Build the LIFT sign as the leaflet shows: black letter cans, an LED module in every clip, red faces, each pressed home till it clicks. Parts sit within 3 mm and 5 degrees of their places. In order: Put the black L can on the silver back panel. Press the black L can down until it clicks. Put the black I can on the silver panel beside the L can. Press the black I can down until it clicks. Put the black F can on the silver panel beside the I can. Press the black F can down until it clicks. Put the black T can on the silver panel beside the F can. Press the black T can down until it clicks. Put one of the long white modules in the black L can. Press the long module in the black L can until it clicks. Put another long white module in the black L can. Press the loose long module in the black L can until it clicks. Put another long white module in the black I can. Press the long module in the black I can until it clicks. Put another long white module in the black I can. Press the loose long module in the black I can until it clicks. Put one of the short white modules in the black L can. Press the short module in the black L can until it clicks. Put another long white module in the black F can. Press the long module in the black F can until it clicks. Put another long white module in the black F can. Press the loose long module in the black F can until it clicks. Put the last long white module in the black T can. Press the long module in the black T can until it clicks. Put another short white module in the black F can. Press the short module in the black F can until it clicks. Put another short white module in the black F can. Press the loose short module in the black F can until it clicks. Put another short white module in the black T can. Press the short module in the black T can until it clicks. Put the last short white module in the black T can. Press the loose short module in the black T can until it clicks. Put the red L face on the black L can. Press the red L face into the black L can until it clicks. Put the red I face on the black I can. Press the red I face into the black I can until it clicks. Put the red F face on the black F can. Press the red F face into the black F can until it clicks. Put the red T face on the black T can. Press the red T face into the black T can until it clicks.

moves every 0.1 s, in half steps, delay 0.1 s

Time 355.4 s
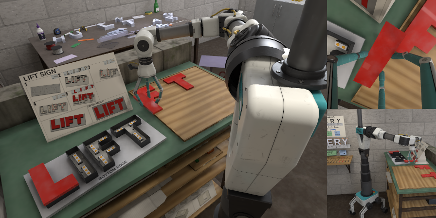C537 R472648463500600500579500562059t500457699i527518698m472517698e560564472

R424496390
R422498391500498500500
R422498391500496500500
R422496391
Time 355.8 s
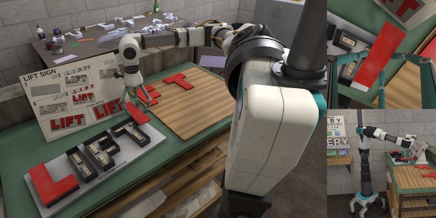C537 R459648444500600500578500563059t500457699i527518698m472517698e544574470

R422496391
R421496392501498502500
R421498392
R421498392501496502500
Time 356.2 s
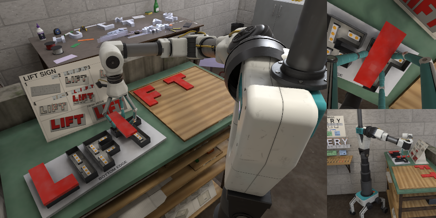C537 R445648426500600500577500564059t500457699i527518698m472517698e525582464

R422498391
R422496391500496500500
R423498393
R422496394501498502500
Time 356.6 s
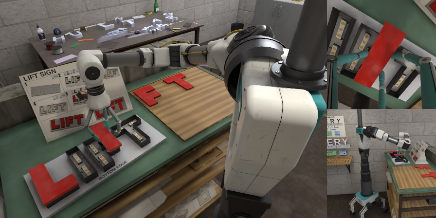C537 R432648407500600500576500565059t500457699i527518698m472517698e506587453

R425496396501498502500
R432496406
R443498419501498502500
R458504441
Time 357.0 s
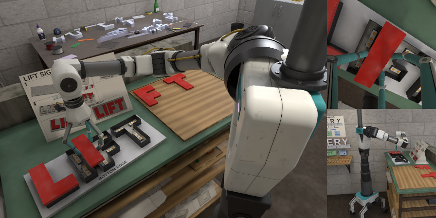C537 R419648391500600500575499566059t500457699i527518698m472517698e491588441

R474508461499498503500
R488508479
hold
hold
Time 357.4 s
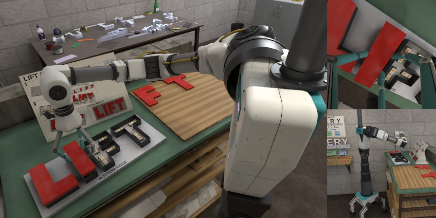C537 R416649386500600500574500567059t500457699i527518698m472517698e488589438

R501498497500500500500i496487498m501488499
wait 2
R499502498500500496500
R495506498501500493500
R493510499500500491500
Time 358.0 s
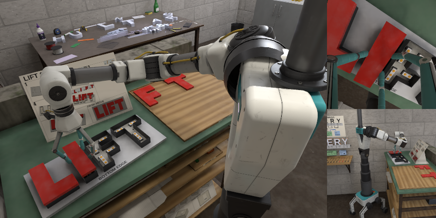C537 R415650386501600500575500567059t500457699i527518698m471517699e487589437

R494508496501498493500
R497508499
R499508498
R501506497
